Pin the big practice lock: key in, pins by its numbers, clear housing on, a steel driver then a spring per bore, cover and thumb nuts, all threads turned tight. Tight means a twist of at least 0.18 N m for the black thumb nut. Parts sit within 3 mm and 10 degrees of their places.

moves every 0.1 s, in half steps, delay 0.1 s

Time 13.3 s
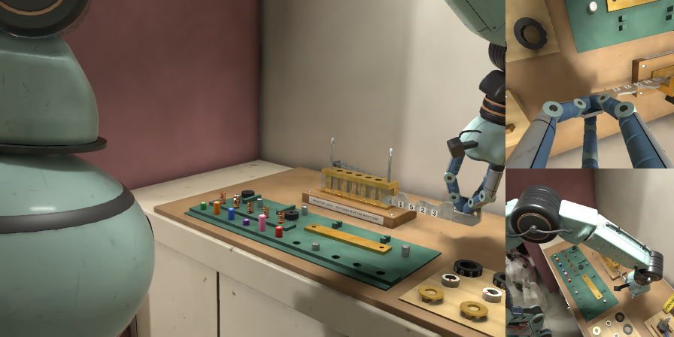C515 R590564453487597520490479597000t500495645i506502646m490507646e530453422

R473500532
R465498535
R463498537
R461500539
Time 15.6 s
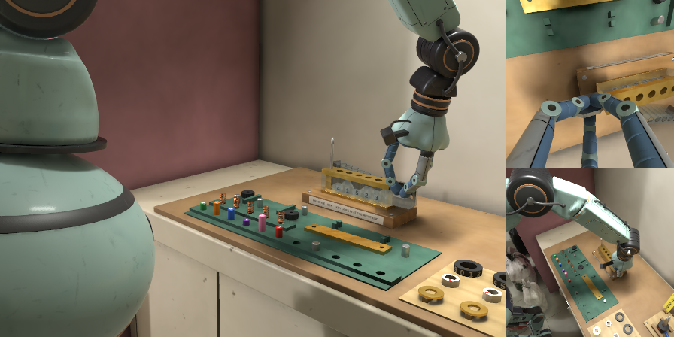C515 R570564474487597521488478597008t500491645i509503646m486508646e521445433

Rt500491501i510508501m494503500
R500502500498500500500i510508503m500500501
Ri510508503
Ri510508504
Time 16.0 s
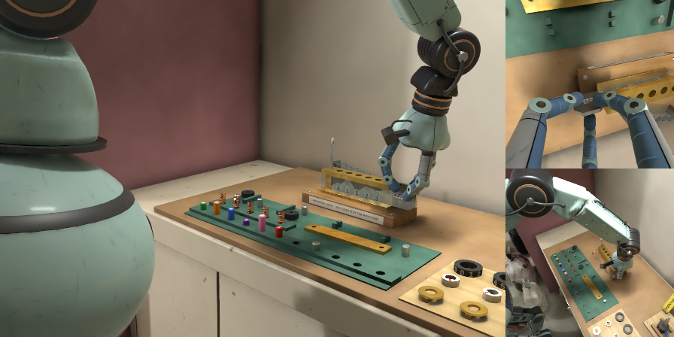C515 R570564474487597520488478597023t500480646i514506644m480512646e521445433

R496502502i510509504
Ri510510505m501499500
Ri511510505
R498494500i512511505
R500478498
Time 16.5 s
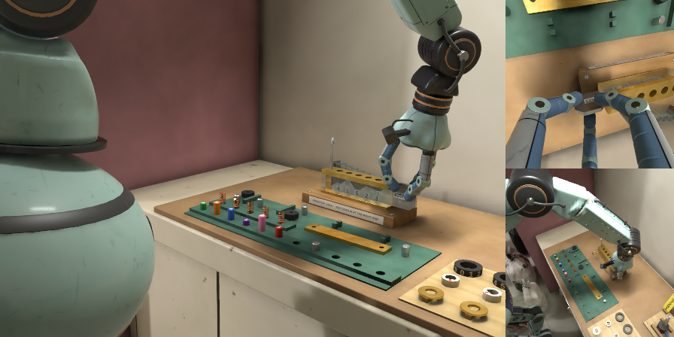C515 R571563473487597520488478597023t500480646i516509645m482510647e521445433

R498466498i511510505
R492464498t500500501
R486470500i498498500
R478476504i493493497
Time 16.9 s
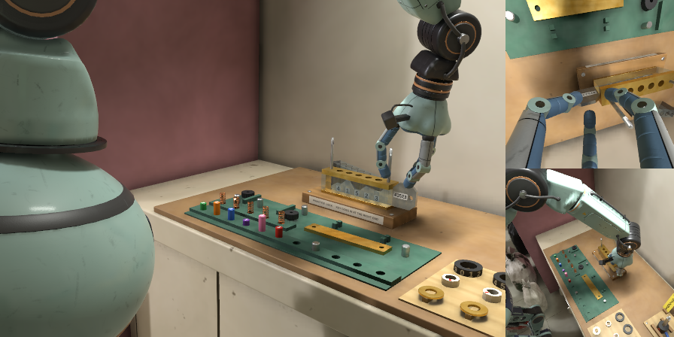C515 R569556473487597520488479597032t500480647i526518650m482510647e518439432

R478484506i492493497
R488492504
hold
hold
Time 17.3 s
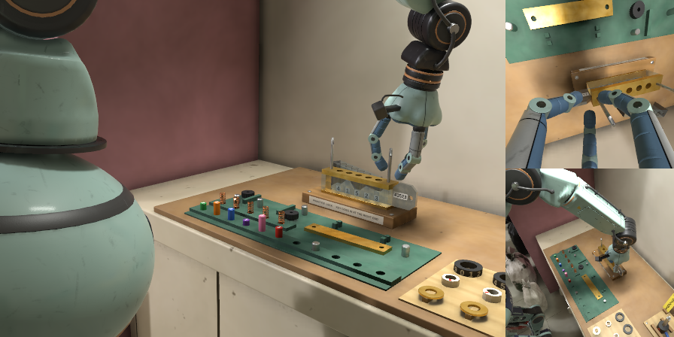C515 R566554474487597520488479597025t500480647i518511647m482510647e516436432

Rt500499500
Rt500491503i507504503m492505503
Rt500471505i524514505m475514505
Rt500454503i542524503m458524503
Rt500449497i544525497m456525497
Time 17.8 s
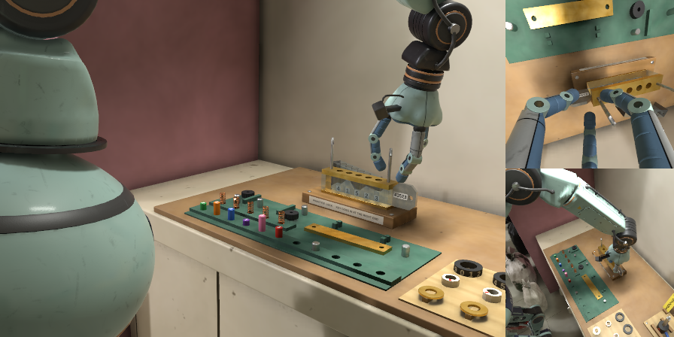C515 R566554474487597520488479597060t500461652i532519652m468519651e516436432

Rt500467494i532518494m469518494
Rt500483495
hold
Ri502501499
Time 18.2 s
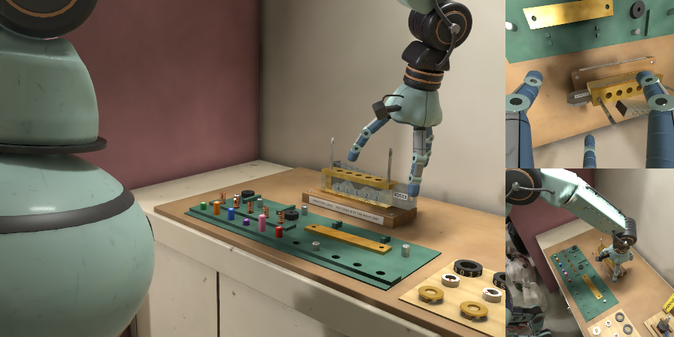C515 R566554474487597520488479597142t500420647i569540648m431539647e516436432

hold
Rt500506500i495497500m505497500
R498490500t500513500i490494500m511494500
R498480500t500512500i490494500m510494500
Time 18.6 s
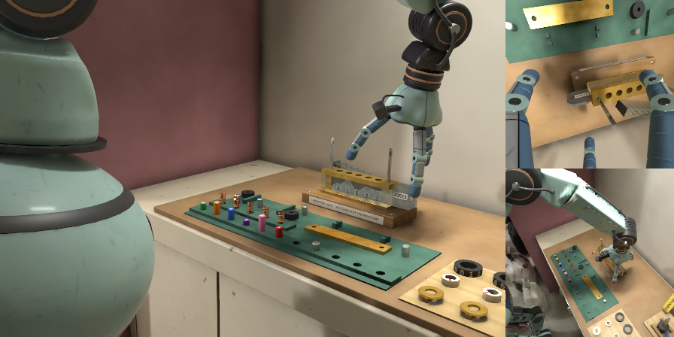C515 R566554474487597520488479597141t500421647i568539647m433539647e516436432

R494472500500498500500t500510500i491495500m510495500
R492470500500496500500t500506500i491495500m510495500
R488472500500492500500t500505500i491495500m510494500
R484474502498490498500t500505500i491495500m510494500
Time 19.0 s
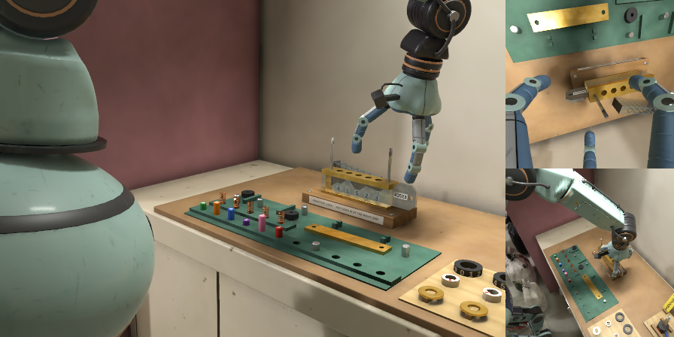C515 R565548474487597519486479597112t500434647i555532647m446531647e513432431

R480478502498488498500t500507500i491495500m510494500
R476482500498486498500t500508500i491495500m510494500
R470488500496486500500t500508500i491494500m510494498
R466490499496486498500t500508499i491494497m510494493
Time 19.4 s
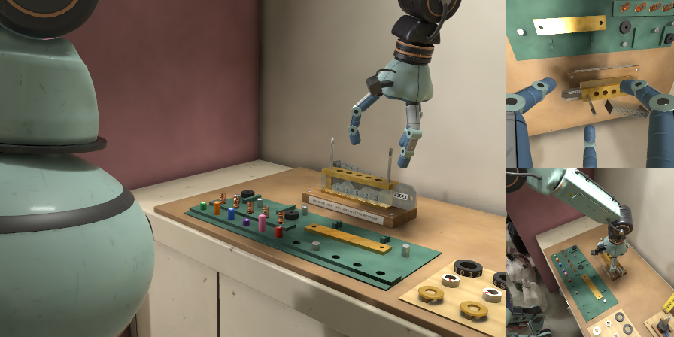C515 R560544473487598517476480595089t500443647i545526647m458524647e509427431

R462494499498484498500t500508499i490494493m510494489
R456496501498482498500t500508500i490494489m511494488
R454502501496480498500t500512495i489494488m510494492
R454506499496480498500t500512492i490494492m509495496
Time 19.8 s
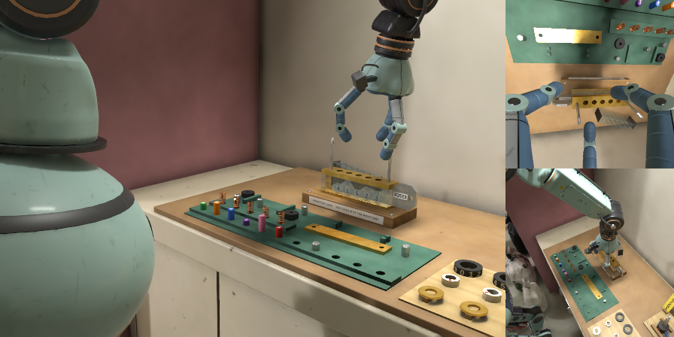C515 R551542473487598513464483592062t500453646i532518638m472516635e504423432

R454510499498482498500t500512489i491495496m502499499
R454510499498482496500t500512491i497498499m503498500
R454512499498480496500t500509494i497498500
R454514499498480498500t500507497i498499500
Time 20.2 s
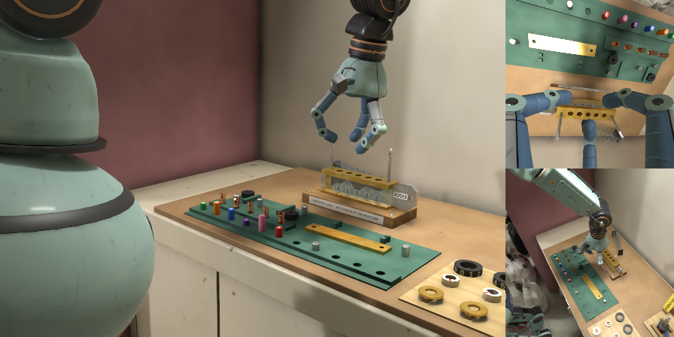C515 R541545473488599509451486586040t500469634i523513633m477513633e500420433

R454514501498480498500t500504500i499500500
R456514501496482496500t500499501i493496496m508496496
R456516499496482496500t500495501i499500500m501500500
R456518499498480496500t500502499m499501500
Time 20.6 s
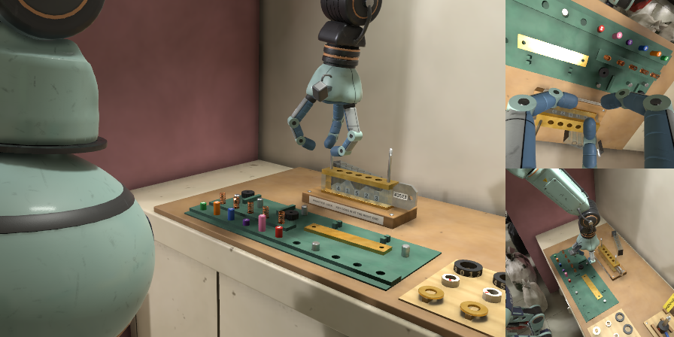C515 R531548473489599506439489579031t500473634i519511631m482511631e496418436

R456520499500480496500
R456520499498480496500
R458520499498480498500
R458520499498482498500i501500500
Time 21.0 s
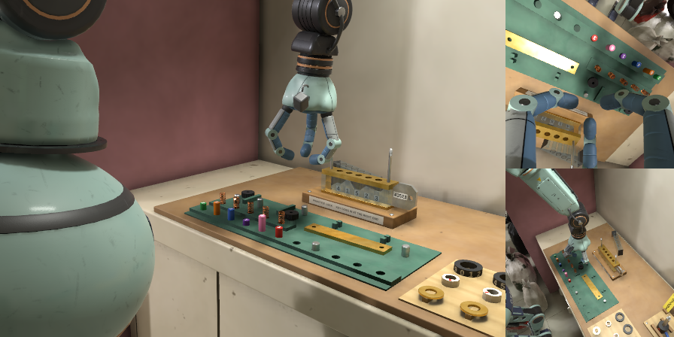C515 R522552472492600503427492568032t500475632i520512633m479512632e493417438

R458520499500482496500
R458520501500480496500
R460522499500480496500
R460524499500482496500
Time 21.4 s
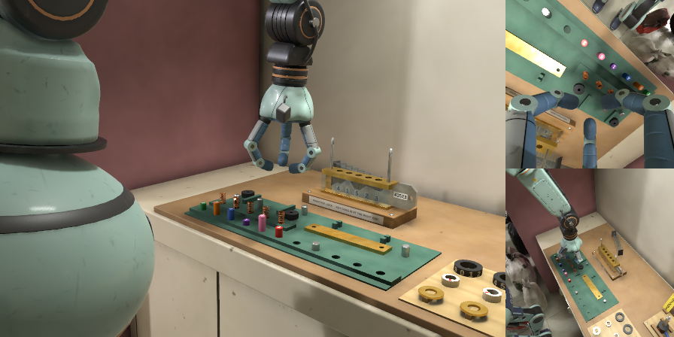C515 R513557472494600501418494557033t500476632i521512633m479512632e490418441

R458524499498482496500
R458524499498480496500
R460524499500480496500
R462524499500482496500
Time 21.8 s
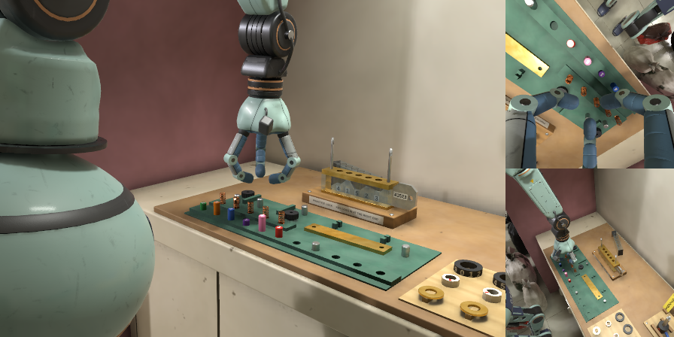C515 R504562472498600500410498545033t500476632i521512633m479512632e487419446

R464524499500484496500
R464524499500486498500
R470522500
R478518500
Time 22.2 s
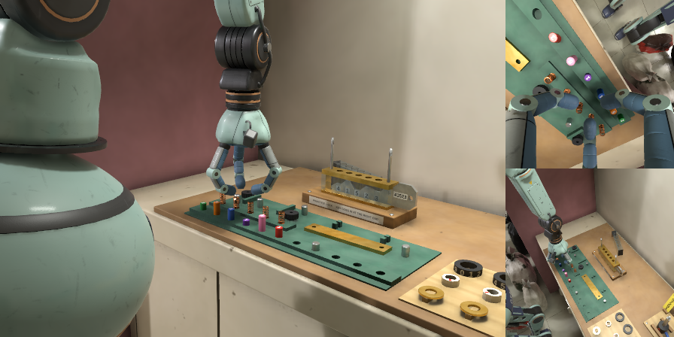C515 R497567472500600500406500535033t500476632i521512633m479512632e486421449

R486514498
R490512500
hold
hold
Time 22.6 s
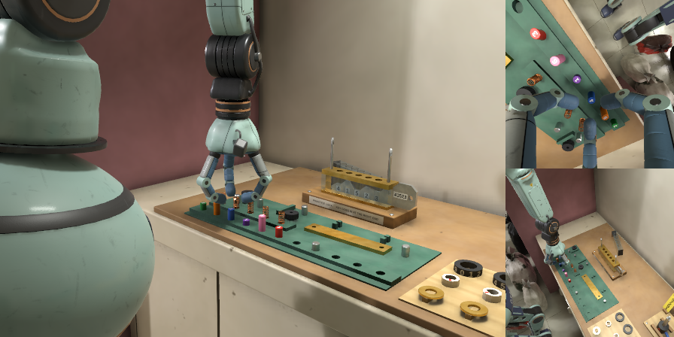C515 R493570472500600500406500534033t500476632i521512633m479512632e485424452

hold
R500512500t500505500i496498500m504498500
R498522500500498498500
R498526502i496498500m504498500
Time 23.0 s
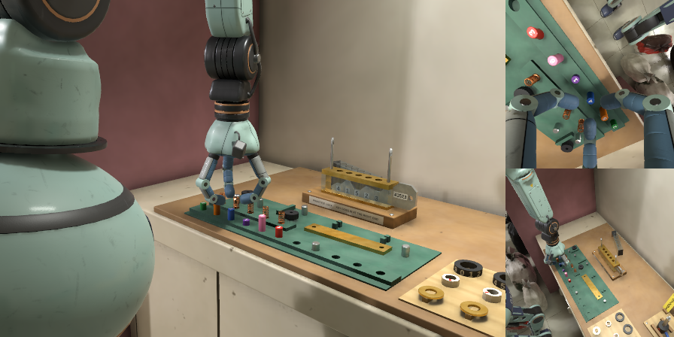C515 R493571472500600500406500534031t500477632i521512633m480512632e486425453

R498524500t500503500i496498500m504497500
R500518500t500503500i496498500m504497500
R500512500t500503500i496497500m504497500
R500506500t500504500i496497500m504498500
